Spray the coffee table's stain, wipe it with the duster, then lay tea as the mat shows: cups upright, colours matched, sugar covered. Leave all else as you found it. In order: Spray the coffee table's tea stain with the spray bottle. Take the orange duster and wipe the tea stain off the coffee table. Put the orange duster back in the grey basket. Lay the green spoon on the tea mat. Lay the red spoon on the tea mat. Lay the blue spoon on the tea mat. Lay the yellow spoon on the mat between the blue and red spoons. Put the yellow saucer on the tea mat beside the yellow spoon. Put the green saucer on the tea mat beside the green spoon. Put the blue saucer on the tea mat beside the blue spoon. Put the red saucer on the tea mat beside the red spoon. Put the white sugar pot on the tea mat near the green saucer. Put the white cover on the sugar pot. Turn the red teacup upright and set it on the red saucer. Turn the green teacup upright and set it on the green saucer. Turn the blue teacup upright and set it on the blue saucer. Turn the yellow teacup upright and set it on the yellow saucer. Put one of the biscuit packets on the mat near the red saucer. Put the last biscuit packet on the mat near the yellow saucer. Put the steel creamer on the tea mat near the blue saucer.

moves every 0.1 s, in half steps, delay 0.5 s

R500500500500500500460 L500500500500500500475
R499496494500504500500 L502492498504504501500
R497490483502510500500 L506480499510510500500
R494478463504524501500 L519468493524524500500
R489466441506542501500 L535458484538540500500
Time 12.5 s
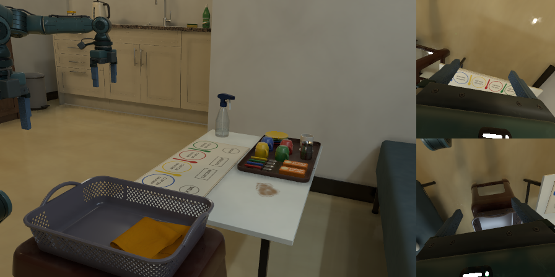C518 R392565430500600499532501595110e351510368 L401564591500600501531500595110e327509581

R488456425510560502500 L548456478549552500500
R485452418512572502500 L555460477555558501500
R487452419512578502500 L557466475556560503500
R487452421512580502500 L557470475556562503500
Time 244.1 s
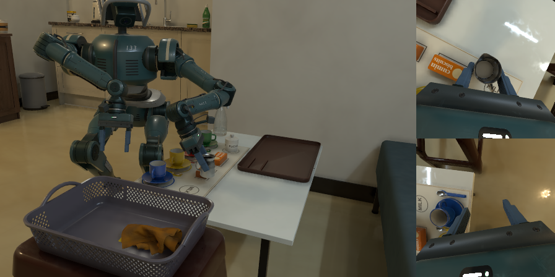C518 R421612536498594466400499505074e358528575 L500622529549587493485501401050e515570595

L500512500500500500514
L500504500
hold
hold
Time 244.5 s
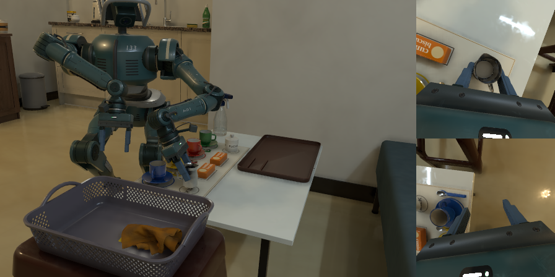C518 R421612536498594466400500505074e358529575 L488628521548587490478500402050e505573588

hold
hold
L496490500
L488476503
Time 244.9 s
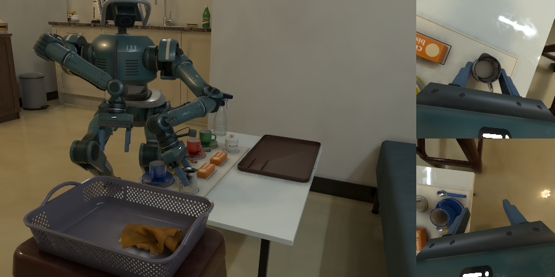C518 R421612536498594466400500505074e358529576 L488631521548587489478500402063e504574588

L478452505
L475432506500502500500
L493414506500512500500
L520410505500524500500
L547420502500532500500
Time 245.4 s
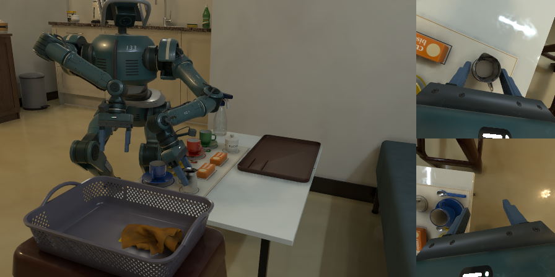C518 R421612536498594466400500505074e358529575 L487629521548587489478500402064e505574588

L561434502500534500540
L564446501500530500540
L557456500500524500540
L544470501500516500537
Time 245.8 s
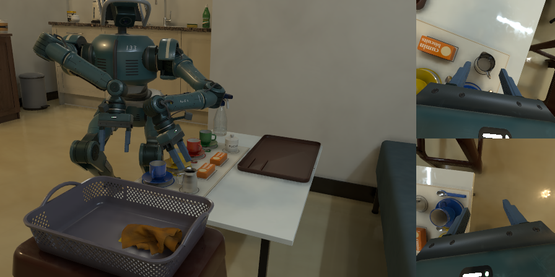C518 R421612536498594466400500505074e358529575 L484617522548587487474500403064e506569587

L529484500500508500500
L513492500500504500500
hold
hold
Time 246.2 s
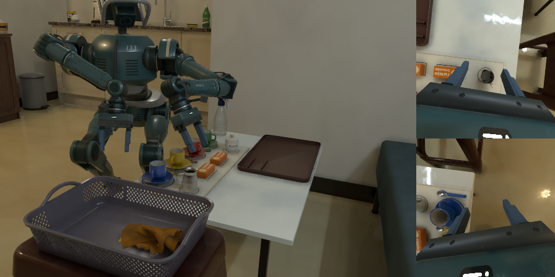C518 R421612536498594466400500505074e358529575 L497601523543587476451500413078e518562594

hold
hold
hold
hold
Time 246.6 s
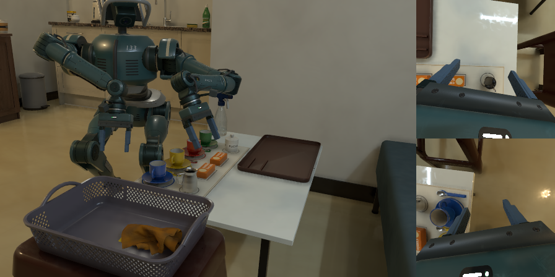C518 R421612536498594466400500505074e358529575 L502597523541587473446500416110e523559599

hold
hold
hold
hold
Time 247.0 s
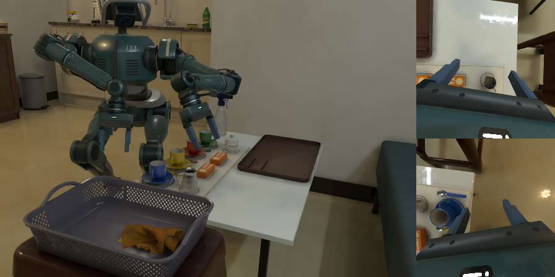C518 R421612536498594466400500505074e358529575 L502597523542587473446500416110e523559599

hold
hold
hold
hold
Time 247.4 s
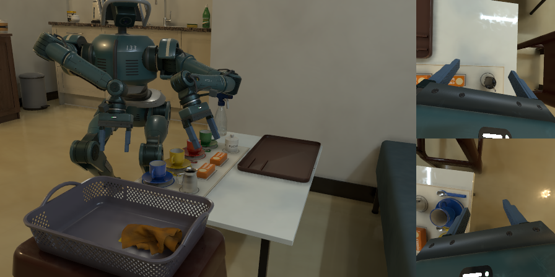C518 R421612536498594466400500505074e358529575 L502597523542587473446500416110e523559599

done
